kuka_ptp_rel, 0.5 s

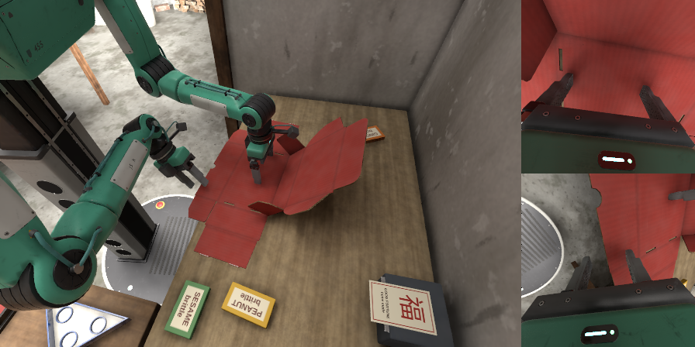R joints 19 21 -93 108 -13 -95 16, 291 -34 18, 51 -12 -85, 82 -22 53, 56. L joints 9 -2 -29 86 2 -92 14, 487 43 15, 5 -1 -100, -26 -97 0, 109. Torso joints 841. Base. Camera 534 -483 633, -7 62 -78, 100 7 -3

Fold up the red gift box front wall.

R: PTP_REL {A1 0.11, A2 0.18, A3 0.16, A4 -0.45, A5 0.14, A6 0.65, A7 -0.02}
L: GRIP(110.0)
